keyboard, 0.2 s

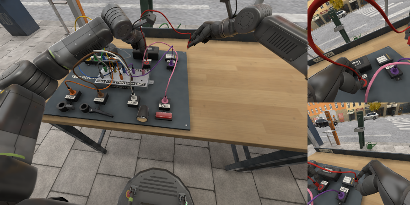R 160 288 525, -67 74 9, 12 0 99, 1, tips 14 35 124, 16 58 126, 7 44 66, -10 42 58, -21 41 53. L -45 336 516, 27 96 2, -3 3 -100, 2, tips 15 -34 124, 16 -56 125, 7 -45 62, -10 -42 56, -22 -42 51. Base. Camera 418, -2 82 57, 100 2 0

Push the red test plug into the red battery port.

R> x1 L> f6 x2
